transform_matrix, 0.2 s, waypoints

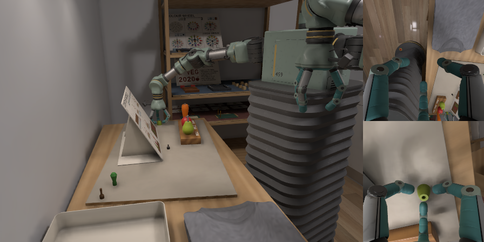R 333 -720 824, 0 0 -100, -97 -23 0, 40, tips 0 -28 132, 24 14 132, -24 14 132. L 347 260 1141, 0 0 -100, 98 17 0, 66, tips 0 41 146, 36 -21 146, -35 -20 146. Base. Camera 948 644 1306, -47 -83 -30, -87 50 -3
right matrix: 0.231 -0.973 0.000 0.333 -0.973 -0.231 -0.001 -0.720 0.001 0.000 -1.000 0.824; gripper: 0.040; thumb: 0.000 -0.028 0.132; index: 0.024 0.014 0.132; middle: -0.024 0.014 0.132
left matrix: -0.174 0.985 0.001 0.347 0.985 0.174 0.001 0.260 0.001 0.002 -1.000 1.141; gripper: 0.066; thumb: 0.000 0.041 0.146; index: 0.036 -0.021 0.146; middle: -0.035 -0.020 0.146
base: 0.000 0.000 0.000

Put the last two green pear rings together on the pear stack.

right matrix: 0.231 -0.973 0.000 0.333 -0.973 -0.231 -0.001 -0.719 0.001 0.001 -1.000 0.817; index: 0.025 0.013 0.132
left matrix: -0.174 0.985 0.002 0.346 0.985 0.174 0.000 0.260 0.000 0.002 -1.000 1.141; index: 0.035 -0.021 0.146
